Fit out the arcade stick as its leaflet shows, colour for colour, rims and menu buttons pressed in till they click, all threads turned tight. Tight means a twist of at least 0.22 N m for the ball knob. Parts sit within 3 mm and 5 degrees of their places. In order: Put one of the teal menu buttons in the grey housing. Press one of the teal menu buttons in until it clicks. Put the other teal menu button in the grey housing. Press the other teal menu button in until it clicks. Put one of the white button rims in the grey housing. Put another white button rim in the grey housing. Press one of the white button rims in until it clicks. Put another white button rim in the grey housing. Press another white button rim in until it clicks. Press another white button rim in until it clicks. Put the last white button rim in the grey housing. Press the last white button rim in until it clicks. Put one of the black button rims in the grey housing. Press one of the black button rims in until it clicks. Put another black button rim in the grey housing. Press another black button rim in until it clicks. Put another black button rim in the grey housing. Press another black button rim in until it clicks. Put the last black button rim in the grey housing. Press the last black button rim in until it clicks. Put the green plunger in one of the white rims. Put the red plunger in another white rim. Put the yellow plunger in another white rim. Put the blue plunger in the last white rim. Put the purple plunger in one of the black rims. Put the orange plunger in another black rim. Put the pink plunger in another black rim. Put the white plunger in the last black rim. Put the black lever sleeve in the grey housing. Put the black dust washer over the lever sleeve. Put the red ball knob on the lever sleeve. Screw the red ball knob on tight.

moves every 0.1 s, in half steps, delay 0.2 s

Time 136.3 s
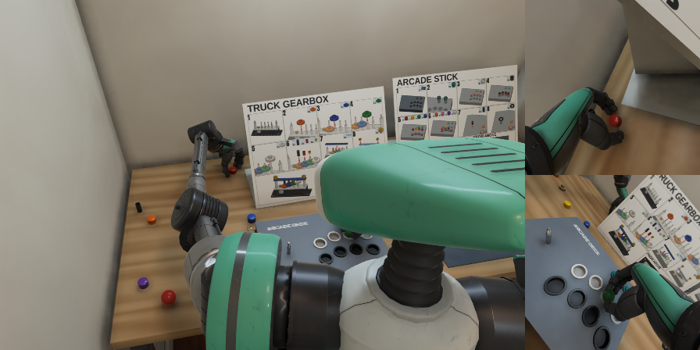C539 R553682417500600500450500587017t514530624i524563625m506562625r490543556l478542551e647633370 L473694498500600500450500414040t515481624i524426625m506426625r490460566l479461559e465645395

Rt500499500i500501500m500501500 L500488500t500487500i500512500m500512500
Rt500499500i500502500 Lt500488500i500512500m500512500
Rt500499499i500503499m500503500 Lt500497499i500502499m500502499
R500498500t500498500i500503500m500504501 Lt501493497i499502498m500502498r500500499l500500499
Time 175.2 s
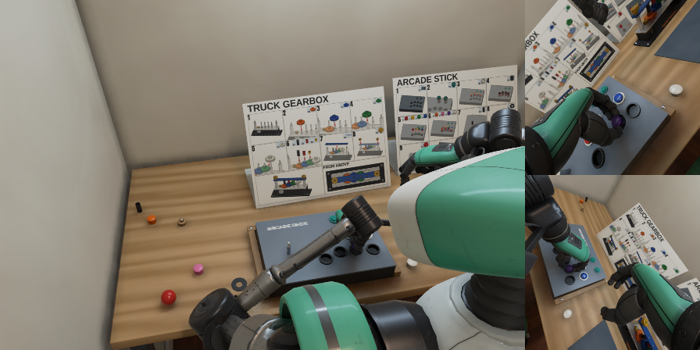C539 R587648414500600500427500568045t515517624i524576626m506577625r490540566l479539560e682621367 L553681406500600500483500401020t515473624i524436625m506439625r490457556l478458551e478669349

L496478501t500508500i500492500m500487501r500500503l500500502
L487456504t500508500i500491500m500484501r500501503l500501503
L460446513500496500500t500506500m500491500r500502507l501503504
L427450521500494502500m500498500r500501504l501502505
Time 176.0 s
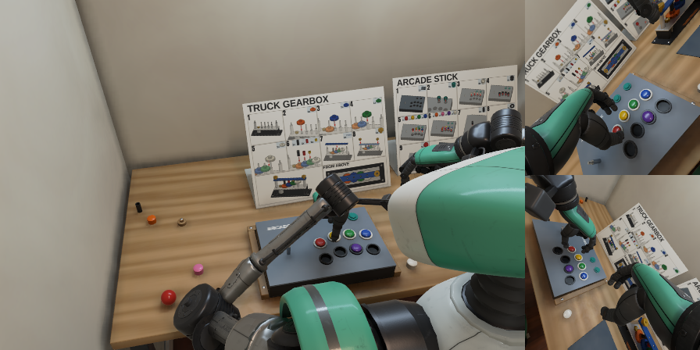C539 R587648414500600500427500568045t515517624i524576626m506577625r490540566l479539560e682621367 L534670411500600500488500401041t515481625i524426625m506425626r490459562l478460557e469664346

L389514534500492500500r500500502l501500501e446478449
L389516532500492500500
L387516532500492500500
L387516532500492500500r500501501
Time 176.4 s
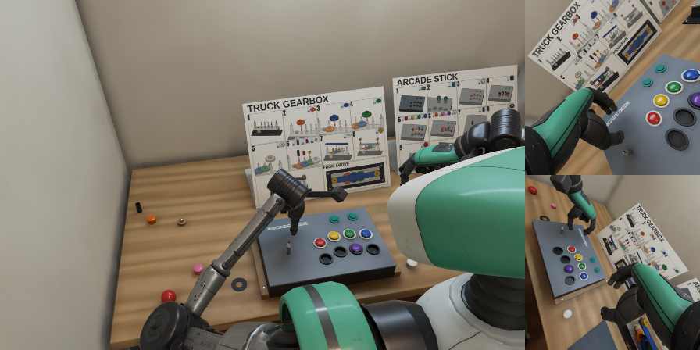C539 R587648414500600500427500568045t515517624i524576626m506577625r490540566l479539560e682621367 L511672418500600500493500400041t515481625i523426625m506425626r490459565l479461559e458660335

L389516532500490502500
L389516530500490502500
L389516532502492500500
L389516532502492500500
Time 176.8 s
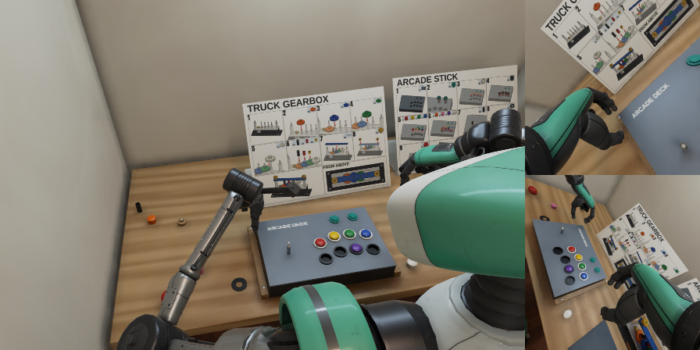C539 R587648414500600500427500568045t515517624i524576626m506577625r490540566l479539560e682621367 L484676425500600499500499400041t515481625i523426625m506425626r490460566l479461559e452656328

L389516530500492502500
L389514532500490502500
L389514532502490500500
L389514532502492500500
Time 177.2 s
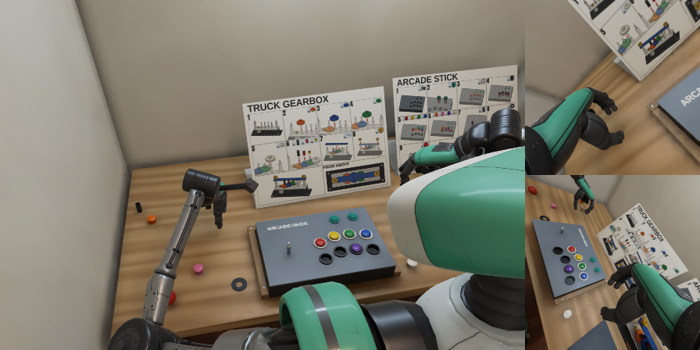C539 R587648414500600500427500568045t515517624i524576626m506577625r490540566l479539560e682621367 L464679431500600499505499400041t515481625i523426625m506425626r490460566l479461559e451654327

L389516532502492502500
L389516532500492502500
L391516532500492502500
L395514533502492502500
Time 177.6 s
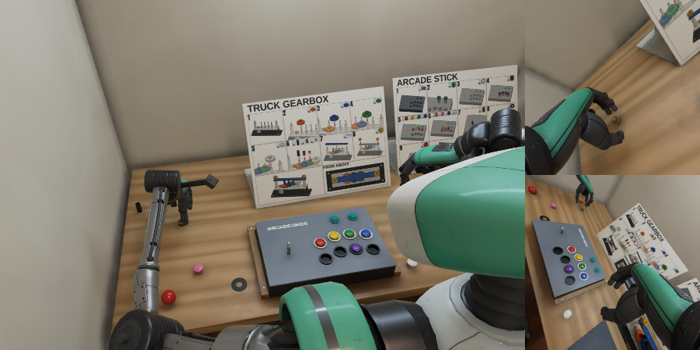C539 R587648414500600500427500568045t515517624i524576626m506577625r490540566l479539560e682621367 L437683438501600499512499401041t515481625i523426625m506425626r490460566l479461559e452653332

L410512527502492502500
L431512521502494502500
L460512513
L483512506
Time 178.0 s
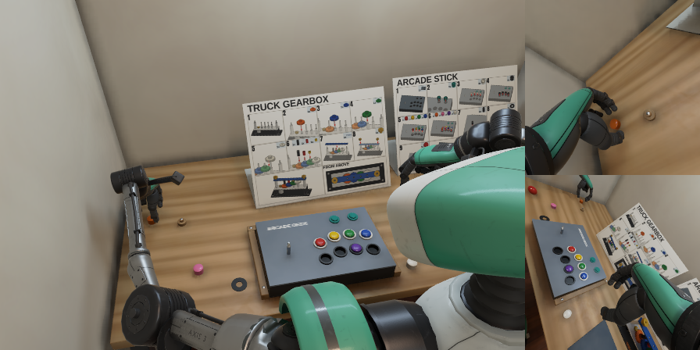C539 R587648414500600500427500568045t515517624i524576626m506577625r490540566l479539560e682621367 L420686443501600500516500401041t515481625i523426625m506425626r490460566l479461559e455648342

L496508501500498502500
hold
hold
hold
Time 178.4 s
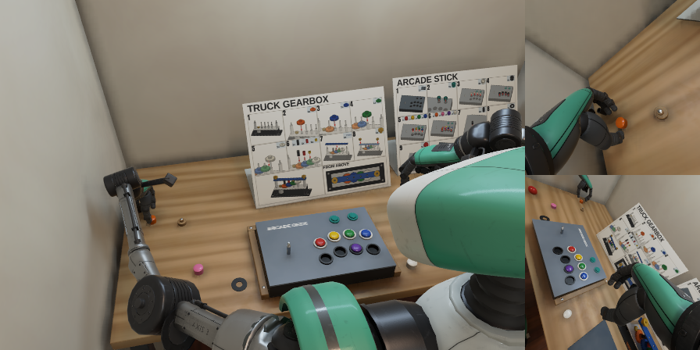C539 R587648414500600500427500568045t515517624i524576626m506577625r490540566l479539560e682621367 L419687444500600500517500402041t515481625i523426625m506425626r490460566l479461559e456648344

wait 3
L502510500
L502520500
L502528498
L500526498
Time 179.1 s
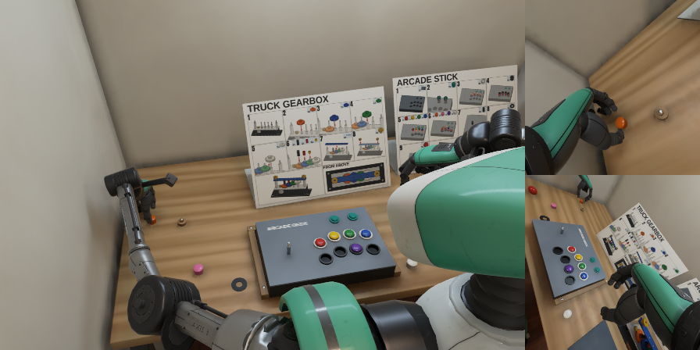C539 R587648414500600500427500568045t515517624i524576626m506577625r490540566l479539560e682621367 L419689444500600500517500402041t515481625i523426625m506425626r490460566l479461559e457649344

L500520498
L500512500
L500506500
L500504500
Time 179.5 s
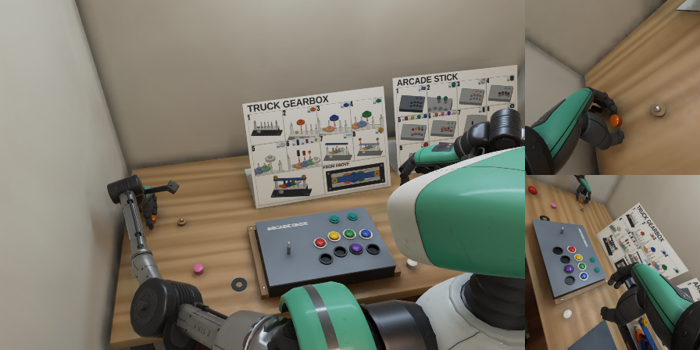C539 R587648414500600500427500568045t515517624i524576626m506577625r490540566l479539560e682621367 L419694444500600500517500402041t515481625i523426625m506425625r490460566l479461559e457650344

L500504500500502500500
hold
L500504500500500500500i501499500
hold
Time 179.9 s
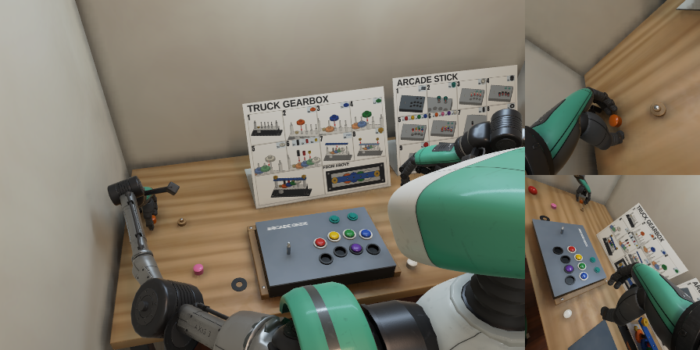C539 R587648413500600500427500568045t515517624i524576626m506577625r490540566l479539560e682621367 L419694444500600500517500401040t515481625i523426625m506426625r490460566l479461559e457650344

Lt499499500
Lt499497500i500502500m500503500
L500496500t500491500i500508500m500509500
L500490500t500487500i500512500m500512500
L500488500t500488500i500512500m500512500
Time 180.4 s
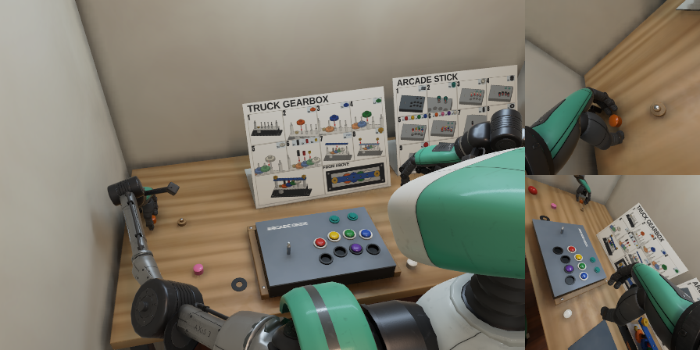C539 R587648414500600500427500568045t515517624i524576626m506577625r490540566l479539560e682621367 L419693444500600500517500401030t515476625i524430625m506431626r490460566l479461559e457650344

Li500505500m500506500
Lt500500499i499501500m500501500
Lt501494498i499502499m500502498r500500499
Lt501489496i499505498m500505497r500500497l500500498
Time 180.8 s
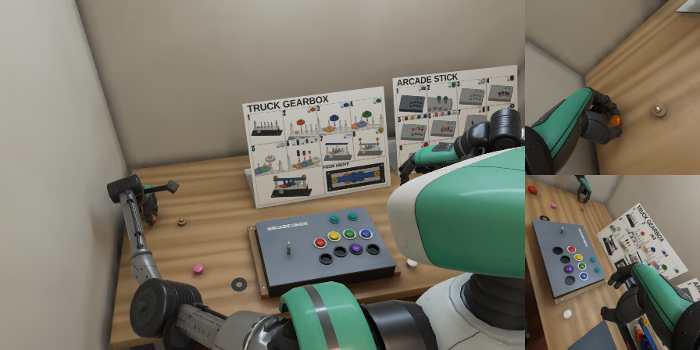C539 R587648414500600500427500568045t515517624i524576626m506577625r490540566l479539560e682621367 L419692444500600500517500401019t515471625i524437626m506437626r490460566l479461559e457650344

Lt501486496i499506498m500506497
L500498500r500500497l501500497
L500492500m500506498r500500497
L504476499t501488497r500500497l501499498
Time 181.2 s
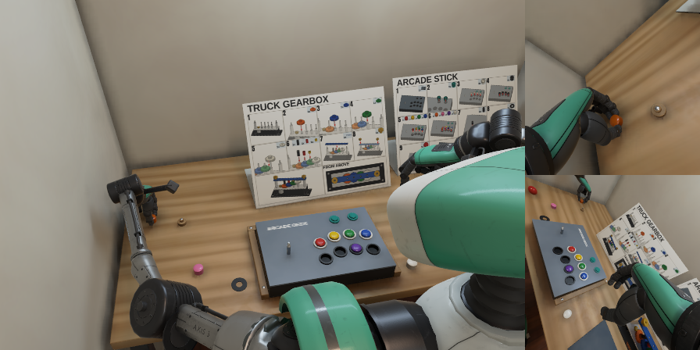C539 R587648414500600500427500568045t515517624i524576626m506577625r490540566l479539560e682621367 L419692444500600500517500401017t515469624i524437625m506438625r490460563l479461557e457650344

L515458494500502500500r500500497l500500498
L543450481500506500500
L572452471500512500500i499506498r500499497l500500498e472506448
L591458463498512498500
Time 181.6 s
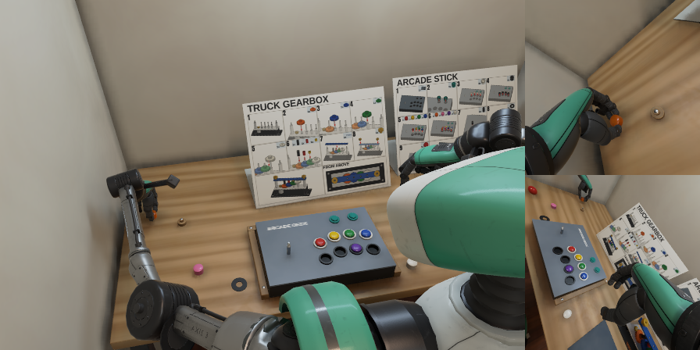C539 R587648414500600500427500568045t515517624i524576626m506577625r490540566l479539560e682621367 L423685442499600501515501401017t515469624i524437625m507438625r490460560l479461554e455650340

L600464460498512498500
L602468459498512498500r499499498l500499498
L604472459498514498500
L602470459498514498500
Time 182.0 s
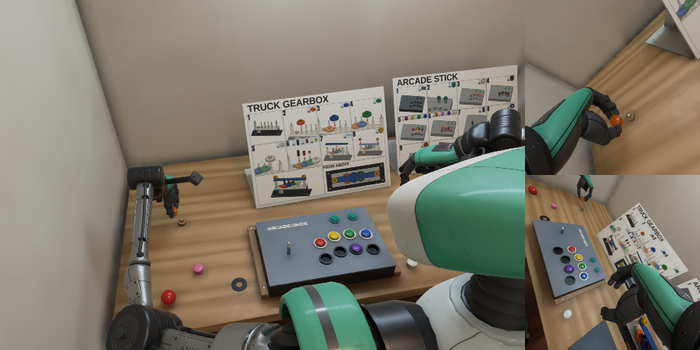C539 R587648414500600500427500568045t515517624i524576626m506577625r490540566l479539560e682621367 L443677434499600501507501400017t515470624i524437625m507438625r490459557l479460552e450651329

L602470459498514498500r500498499l500499499
L602470459498514498500
L604470459500514498500
L602468459500514498500
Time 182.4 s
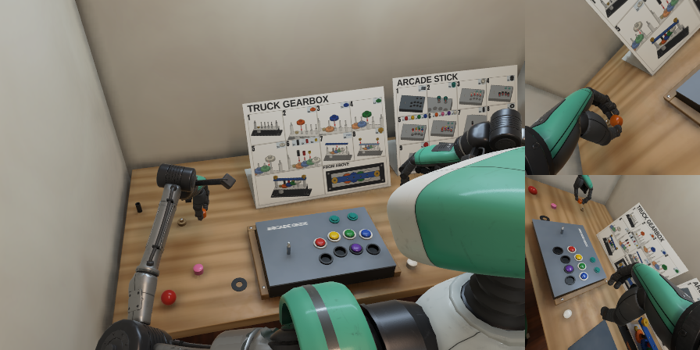C539 R587648414500600500427500568045t515517624i524576626m506577625r490540566l479539560e682621367 L466670425499600501496501400017t515470624i524437625m507438625r490457556l478459551e448651323

L602468459498514498500
L602470461498512498500
L602472461498512498500
L604474459498512498500
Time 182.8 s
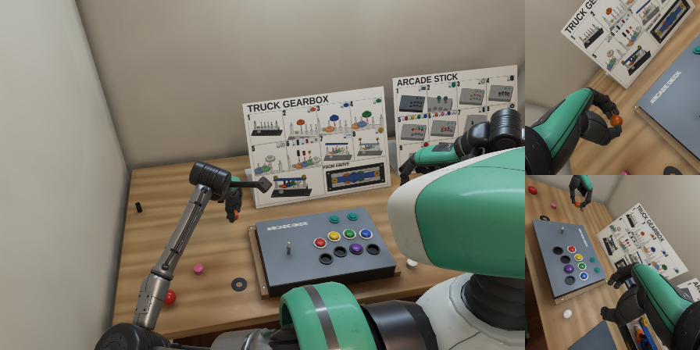C539 R587648414500600500427500568045t515517624i524576626m506577625r490540566l479539560e682621367 L487664417499600501487501401017t515470624i524437625m507438625r490457556l478458551e448651323

L604476459498512498500
L604482459500512500500
L604490459500514500500
L604500457498518498500
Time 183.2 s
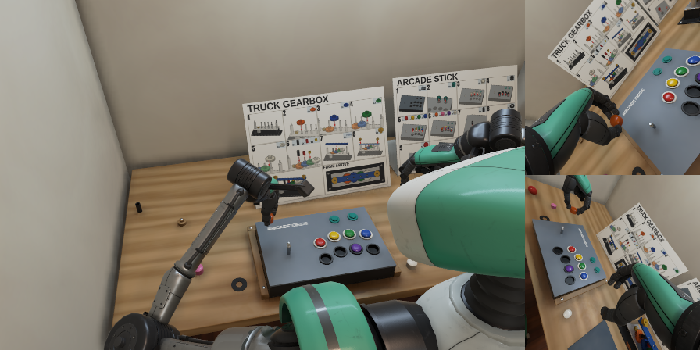C539 R587648414500600500427500568045t515517624i524576626m506577625r490540566l479539560e682621367 L506660409499600501480501402017t515470624i524437625m507438625r490457556l478458551e451653330

L602512459498518498500
L594536462500516500500
L579556468500512500500
L551566478
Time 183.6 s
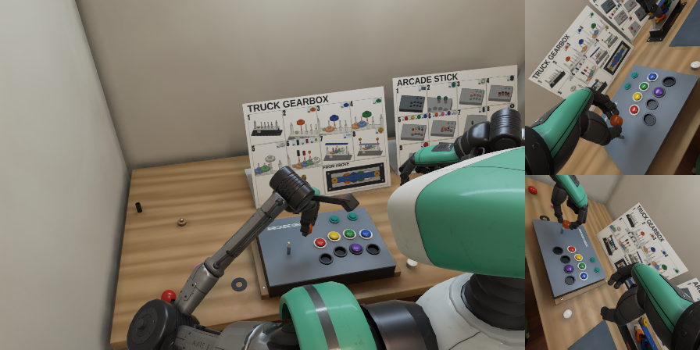C539 R587648414500600500427500568045t515517624i524576626m506577625r490540566l479539560e682621367 L527663401499600501468500405017t515470624i524437625m507438625r490457556l478458551e458658337

L524562489
L509546495500502498500
L502530498
L500514500500500500500
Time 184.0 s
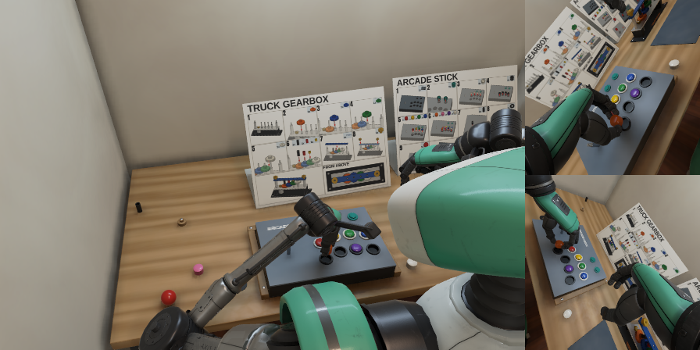C539 R587648414500600500427500568045t515517624i524576626m506577625r490540566l479539560e682621367 L534676398500600500466500406017t515470624i524437625m507438625r490457556l478458551e460663334

hold
hold
hold
hold
hold
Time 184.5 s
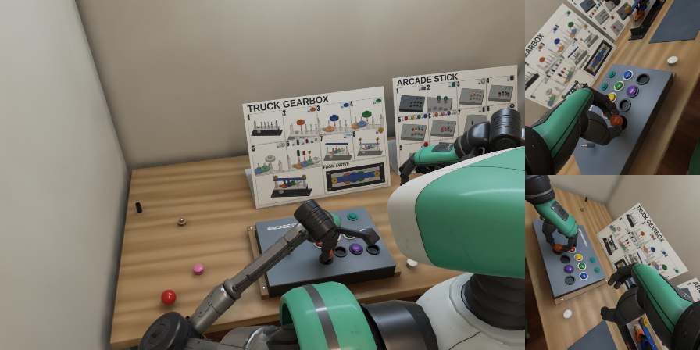C539 R587648414500600500427500568045t515517624i524576626m506577625r490540566l479539560e682621367 L534677398500600500466500406017t515470624i524437625m507438625r490457556l478458551e460664333

hold
L500504498
L501510496
L498510498
L498508500
L498504502
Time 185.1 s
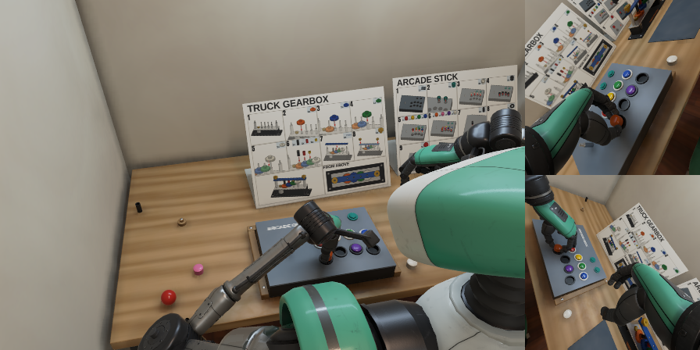C539 R587648414500600500427500568045t515517624i524576626m506577625r490540566l479539560e682621367 L534679398500600500466500406017t515470624i524437625m507438625r490457556l478458551e460664332

L500504502
L500506502
L502508500
Lm499507497
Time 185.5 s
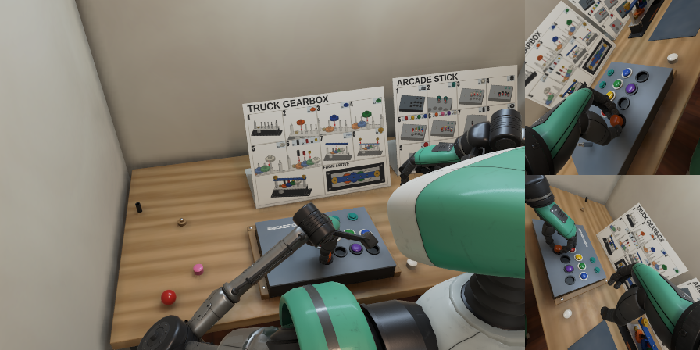C539 R587648414500600500427500568045t515517624i524576626m506577625r490540566l479539560e682621367 L534680398500600500465500406017t515469624i524437625m507438625r490457556l478458551e459664332

L500502498
hold
hold
Lt500494499i500503500m500503499
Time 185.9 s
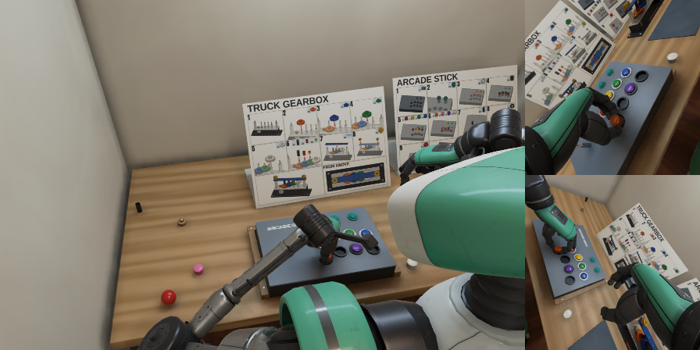C539 R587648414500600500427500568045t515517624i524576626m506577625r490540566l479539560e682621367 L534681398500600500466500406017t515469624i524437625m506438625r490457556l478458551e459665332

L500502500t500501500i500501500m501500500
Li500499500m500499500
Lt500501499i500498499m500498500
Lt500501500i500497500m500497501
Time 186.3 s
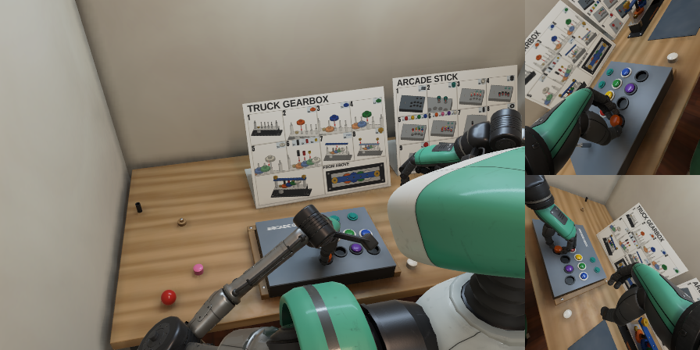C539 R587648414500600500427500568045t515517624i524576626m506577625r490540566l479539560e682621367 L534681398500600500466500406019t515471625i524437625m506438625r490457556l478458551e459665332

L498498500t500502500i500497500m500496501
L496478499t500508500i500492500m500488501r500501504l500501503e495488509
L492456501500498500500t500508500i500492500m500485500
L477442507500490500500m500491500r500502507l501502506
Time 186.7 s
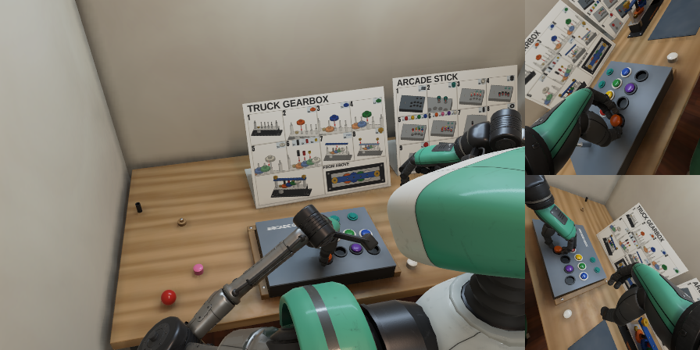C539 R587648414500600500427500568045t515517624i524576626m506577625r490540566l479539560e682621367 L534680398500600500466500406027t515474624i524432625m506433625r490457557l478459551e459664332

L458444513500482500500m500498500l501501504
L435460520500472500500m500502500r500499503
L421476522500466500500r500500502l500500502
L412488525500462500500r500500502
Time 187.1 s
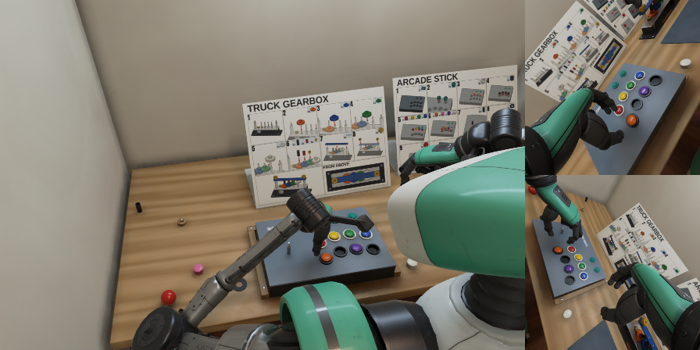C539 R587648414500600500427500568045t515517624i524576626m506577625r490540566l479539560e682621367 L526669400500600501477501403040t515480624i524426625m506425625r490459563l479461557e457659334

L408496525500460502500l500500502
L408500525500460502500
L410500525500462500500r500501501
L413500521500462500500
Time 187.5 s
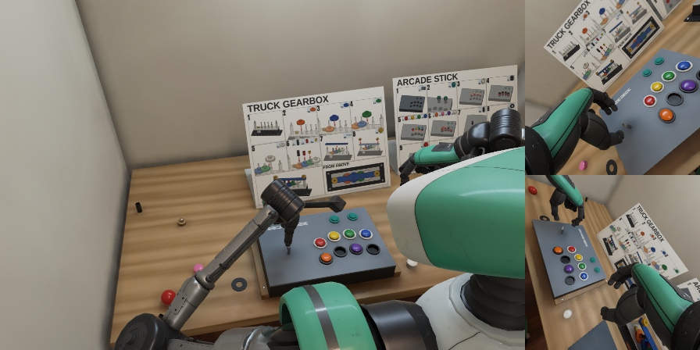C539 R587648414500600500427500568045t515517624i524576626m506577625r490540566l479539560e682621367 L505668406500600500508500400040t515481624i524426625m506425625r490459565l478461559e452656328

L417500516500462502500
L422500508500462502500
L427498503500462502500
L432500495500462502500
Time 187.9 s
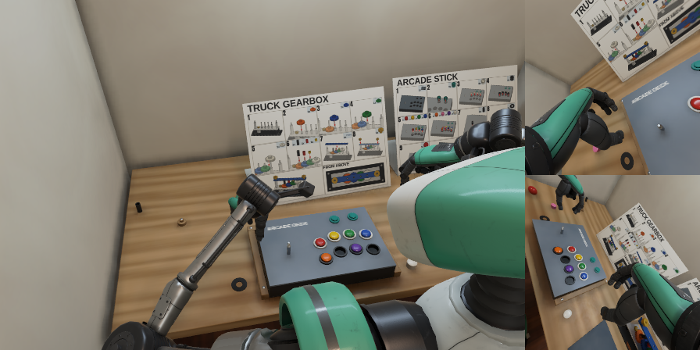C539 R587648414500600500427500568045t515517624i524576626m506577625r490540566l479539560e682621367 L490668409500600500532500405040t515481624i524426625m506425625r490460566l478461559e449653323

L437500490500462502500
L442500484500462500500e488482480
L444498483500462500500
L444500481500462502500
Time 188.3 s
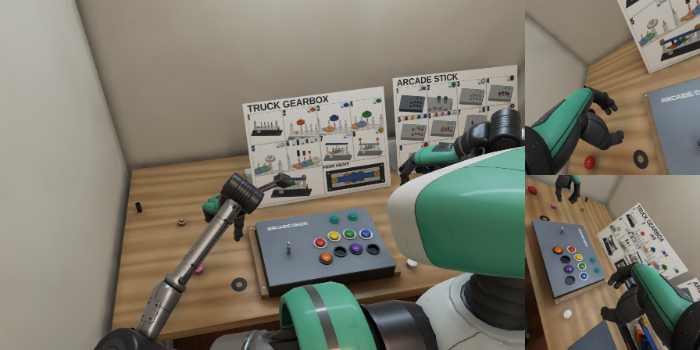C539 R587648414500600500427500568045t515517624i524576626m506577625r490540566l479539560e682621367 L476668407500600500557500418040t515481624i524426625m506425625r490460566l478461559e446650319

L446502481500462502500
L450510481500462500500
L454520482500462500500
L462544483498470502500
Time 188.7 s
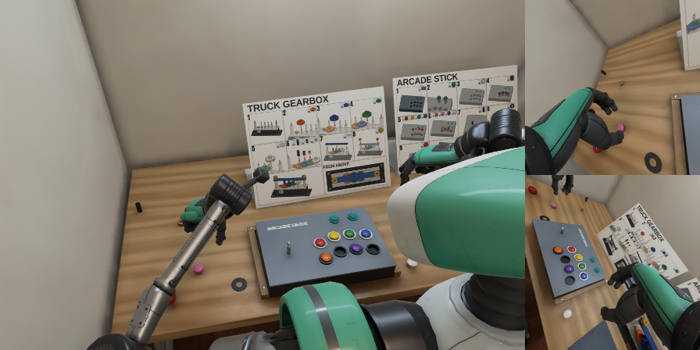C539 R587648414500600500427500568045t515517624i524576626m506577625r490540566l479539560e682621367 L464669403500600501579500439040t515481624i524426625m506425625r490460566l478461559e445648315

L468564486498478502500
L479572491
L489564495
L496548498
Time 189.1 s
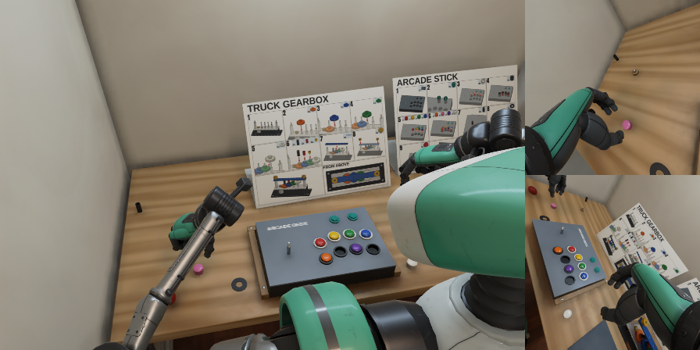C539 R587648414500600500427500568045t515517624i524576626m506577625r490540566l479539560e682621367 L458682400500600500586500450040t515481624i524426625m506425625r490460566l478461559e445649311

L500530500
L500512500
hold
hold
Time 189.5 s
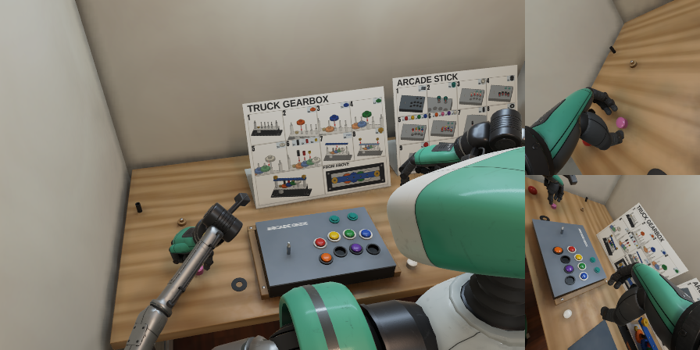C539 R587648414500600500427500568045t515517624i524576626m506577625r490540566l479539560e682621367 L458687400500600500586500450040t515481624i524426625m506425625r490460566l478461559e445650309

hold
hold
L502500500
hold
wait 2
